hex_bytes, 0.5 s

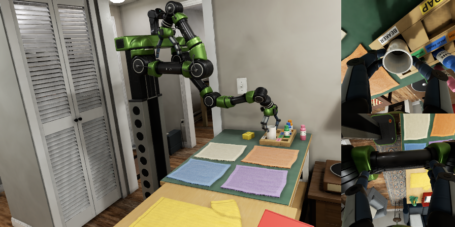R -14 -5 1493, 0 100 0, 84 0 -54, 126, tips 0 -75 146, 12 74 147, -12 74 147. L 572 526 1594, -1 100 -1, 95 2 30, 49, tips 0 33 145, 12 -32 147, -12 -33 147. Base. Camera 1437, -3 22 98, 99 12 0

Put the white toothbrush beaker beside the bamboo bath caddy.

800800800800800800000800800800800800800800800800800801860800800800BA2800800800800800800800800800800800800
